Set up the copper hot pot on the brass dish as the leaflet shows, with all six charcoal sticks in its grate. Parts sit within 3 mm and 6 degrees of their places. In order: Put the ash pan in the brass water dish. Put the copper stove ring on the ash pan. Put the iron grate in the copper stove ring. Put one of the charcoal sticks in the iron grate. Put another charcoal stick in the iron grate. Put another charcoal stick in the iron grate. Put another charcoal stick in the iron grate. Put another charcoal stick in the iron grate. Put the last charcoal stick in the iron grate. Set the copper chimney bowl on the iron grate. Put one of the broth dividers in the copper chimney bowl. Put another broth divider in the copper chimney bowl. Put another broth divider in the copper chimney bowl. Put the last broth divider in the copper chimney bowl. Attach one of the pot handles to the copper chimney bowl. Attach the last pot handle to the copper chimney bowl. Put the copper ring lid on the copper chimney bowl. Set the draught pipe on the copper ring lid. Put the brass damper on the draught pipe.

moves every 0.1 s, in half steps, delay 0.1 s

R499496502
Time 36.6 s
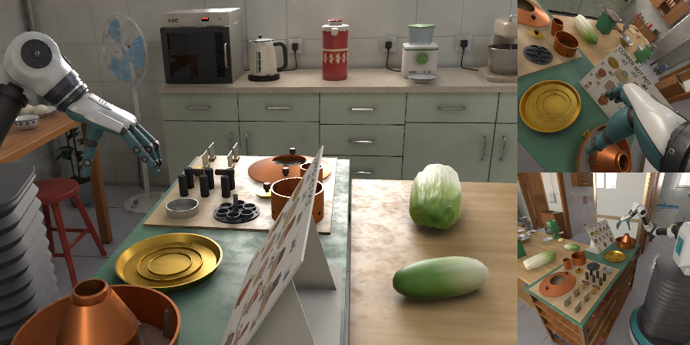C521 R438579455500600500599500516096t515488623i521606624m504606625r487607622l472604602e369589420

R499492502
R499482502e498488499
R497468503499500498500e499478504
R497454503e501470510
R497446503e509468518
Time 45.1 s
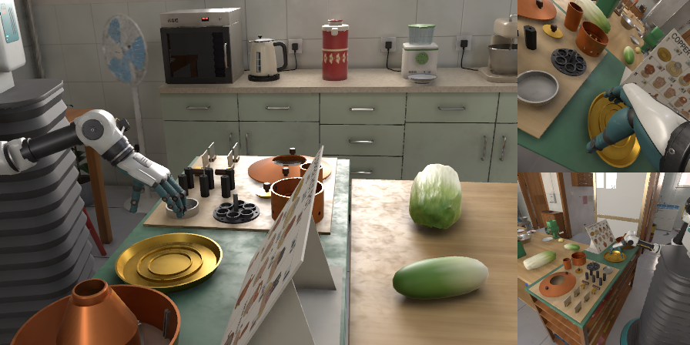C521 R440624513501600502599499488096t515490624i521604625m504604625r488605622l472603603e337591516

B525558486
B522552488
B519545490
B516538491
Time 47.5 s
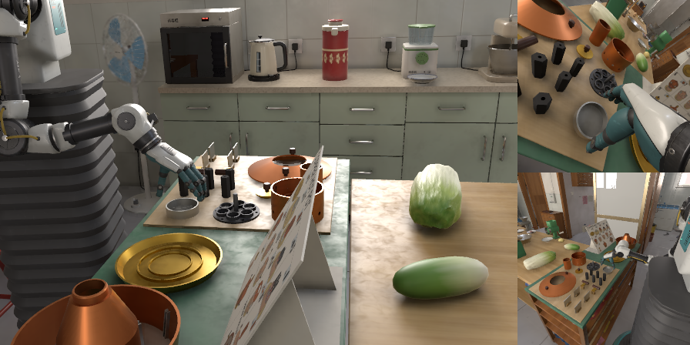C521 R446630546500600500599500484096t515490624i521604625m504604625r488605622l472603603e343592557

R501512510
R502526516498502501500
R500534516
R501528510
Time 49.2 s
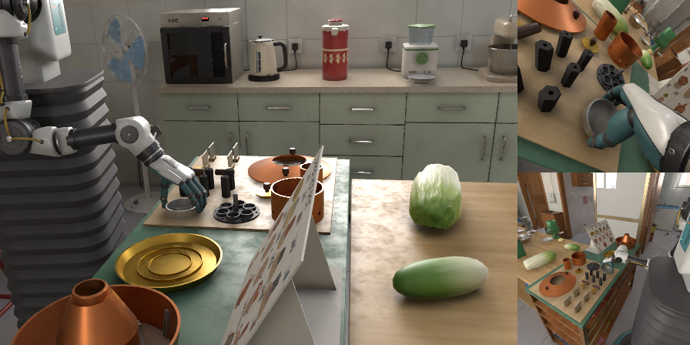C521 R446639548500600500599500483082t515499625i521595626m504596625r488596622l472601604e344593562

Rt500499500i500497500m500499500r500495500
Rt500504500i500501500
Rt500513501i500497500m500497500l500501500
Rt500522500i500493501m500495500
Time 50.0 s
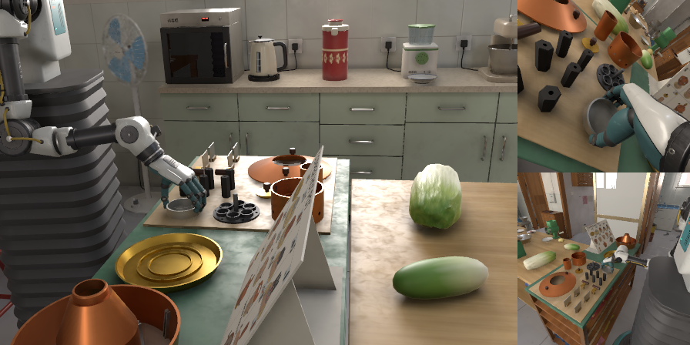C521 R446639548500600500599500483076t515503625i521594626m504595625r488591622l472604602e344593562

R503468487
R503460466
R505458428
R502466398i499489501l501488506
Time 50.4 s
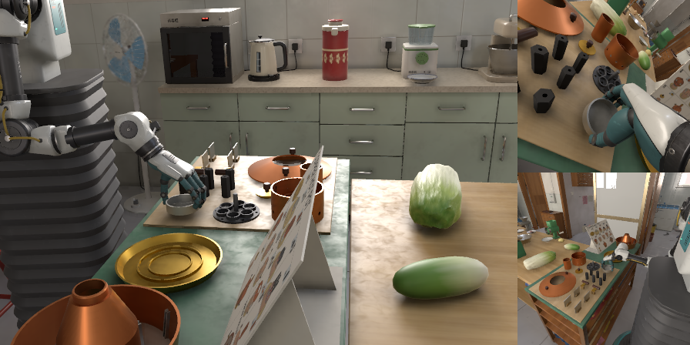C521 R447634545500600500599500483076t516503625i521593626m504595625r487590622l472603603e344592558

R505474376
R504482372
R506486374
R504488374
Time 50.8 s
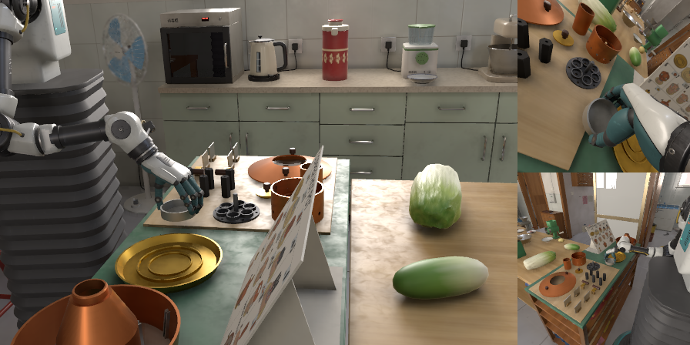C521 R447630524500600500599500483076t516503625i521593626m504595625r487590622l473592608e344583535

R506492374
R504498374
R504506381
R500516396
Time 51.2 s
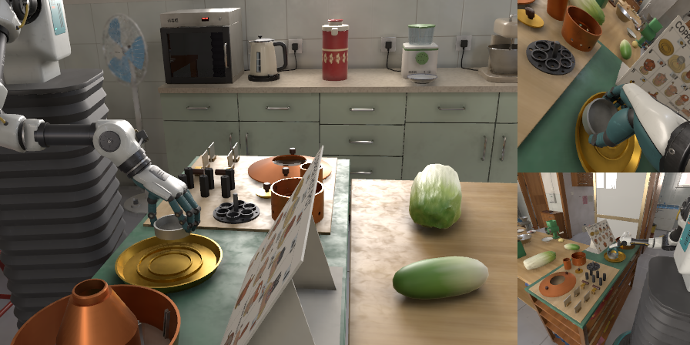C521 R449629499500600500599500483076t516503625i521593626m504595625r487590622l473591609e347571520

R499530436
R499538475
R501528502
R499510504
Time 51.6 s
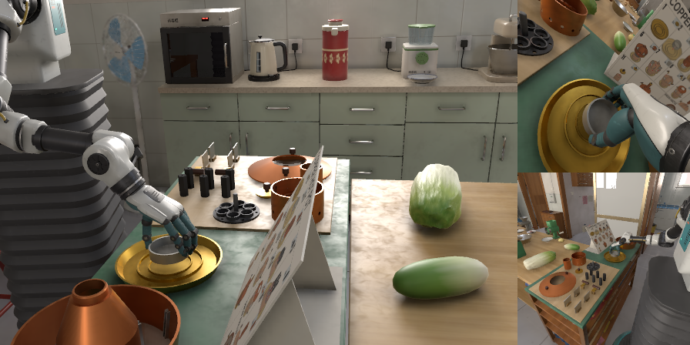C521 R449635485500600500599500483076t516503625i521593626m504595625r487590622l473591609e352569519

hold
hold
hold
hold
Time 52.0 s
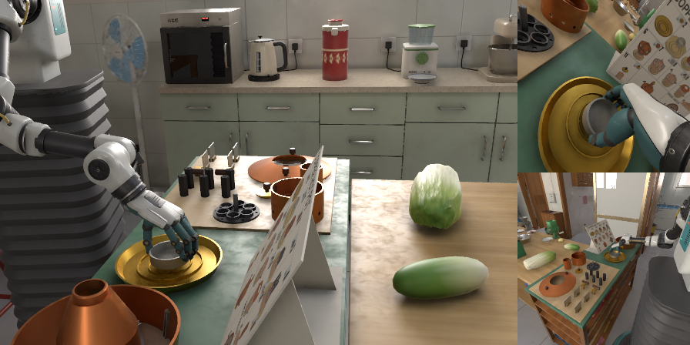C521 R449636485500600500599500483076t516503625i521593626m504595625r487590622l473591609e353570520

R499502502
R497506503t499520499r501496500
R497510503502500501500
R499508502
R499508502
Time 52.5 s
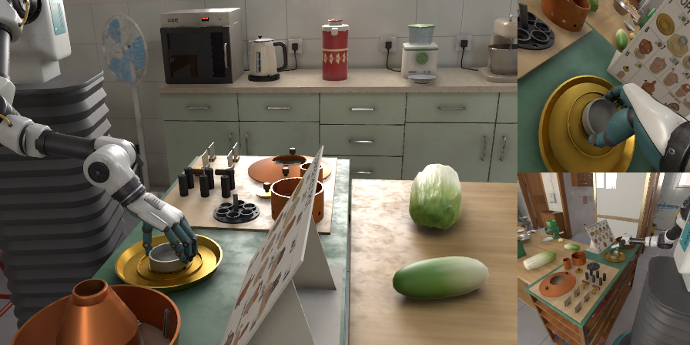C521 R448638485500600500599500483076t515503625i521593626m504595625r487590621l473591609e353571520

R499506502
hold
hold
hold
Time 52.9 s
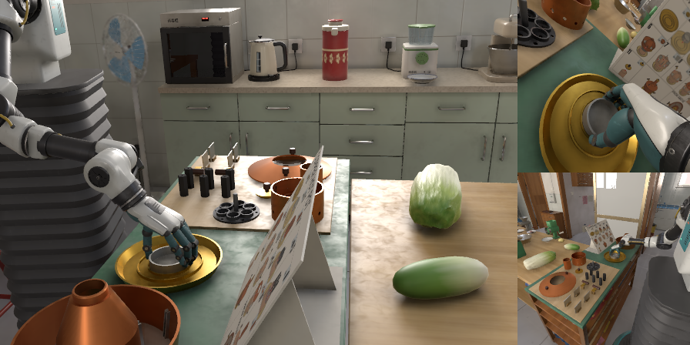C521 R448640485499600501599501483076t515502624i521593626m504594625r487590621l473591609e354571521

hold
hold
R498498501
hold
hold
R499498502
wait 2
Rt500510500i500495500m501496500r500498500
Rt500501500i500500501m500499500r500500501
Rt500498500i500502500m500502500r500502500l500502499
Rt500496500i500504500m500504500r500504500l500504498
Rt500491500i500508499m500509500r500512499l500511495
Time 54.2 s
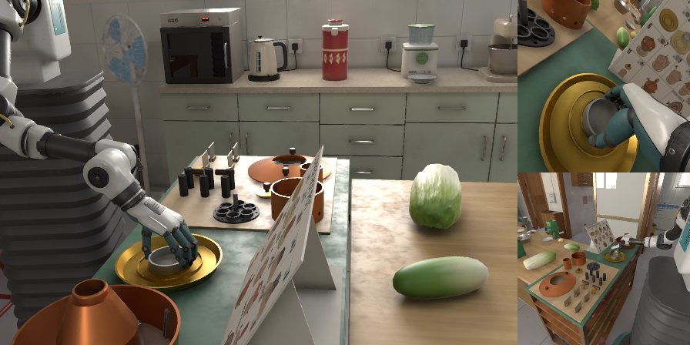C521 R448640485500600501599501483079t515501624i521594626m504595625r487590622l473591608e354571521

Rt500491500i500508499m500507500r500512500l500508496
R501496502m500503500r500508500l500505498
Rt500499500i500499500l499502499
R501490502i500499500
